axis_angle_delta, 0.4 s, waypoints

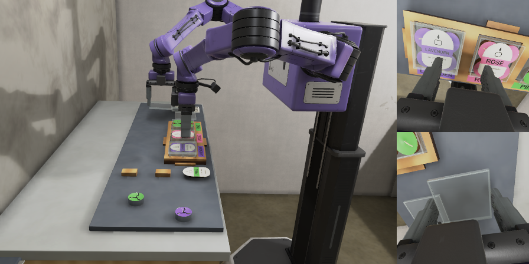R 508 -200 84, 0 -1 -100, 100 -5 0, 84. L 430 89 84, 0 -1 -100, -4 -100 1, 63. Base. Camera 493 1081 454, -10 -93 -36, -100 9 4

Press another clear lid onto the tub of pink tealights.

right position: -5.3 16.6 0.0; rotation: 0.70 0.09 0.70 0.3; gripper: 7.6
left position: -2.2 16.0 -0.9; rotation: 0.64 0.55 -0.54 0.7
base: 0.0 0.0 0.0
